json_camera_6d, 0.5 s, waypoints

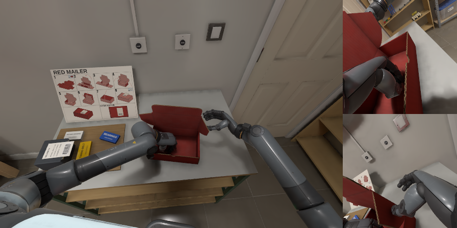R 165 35 707, -93 14 33, 11 -76 64, 53, tips 15 14 123, 27 84 125, 6 84 125, -16 84 121. L -14 182 761, 0 65 76, -93 28 -24, 4, tips 17 -35 122, 24 -55 123, 6 -57 123, -14 -60 121. Base. Head 9 50. Camera 1516, 0 -65 -76
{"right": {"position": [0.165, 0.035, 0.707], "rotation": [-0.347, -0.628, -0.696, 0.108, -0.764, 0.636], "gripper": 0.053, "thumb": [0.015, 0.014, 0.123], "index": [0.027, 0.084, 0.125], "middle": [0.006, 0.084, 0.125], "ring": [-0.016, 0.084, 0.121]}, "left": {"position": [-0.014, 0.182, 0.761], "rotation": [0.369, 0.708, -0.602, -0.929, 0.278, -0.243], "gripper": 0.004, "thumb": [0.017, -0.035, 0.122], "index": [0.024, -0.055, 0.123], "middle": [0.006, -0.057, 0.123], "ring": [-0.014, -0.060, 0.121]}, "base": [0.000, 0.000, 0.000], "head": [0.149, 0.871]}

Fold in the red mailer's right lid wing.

{"right": {"position": [0.141, 0.030, 0.702], "rotation": [-0.342, -0.634, -0.694, 0.106, -0.759, 0.642], "gripper": 0.064, "thumb": [0.019, 0.000, 0.123], "index": [0.027, 0.082, 0.125], "middle": [0.006, 0.082, 0.125], "ring": [-0.016, 0.082, 0.121]}, "left": {"position": [-0.014, 0.193, 0.772], "rotation": [0.368, 0.705, -0.607, -0.930, 0.281, -0.237], "gripper": 0.000, "thumb": [0.017, -0.041, 0.121], "index": [0.024, -0.056, 0.124], "middle": [0.006, -0.058, 0.124], "ring": [-0.014, -0.060, 0.121]}, "base": [0.000, 0.000, 0.000], "head": [0.147, 0.871]}
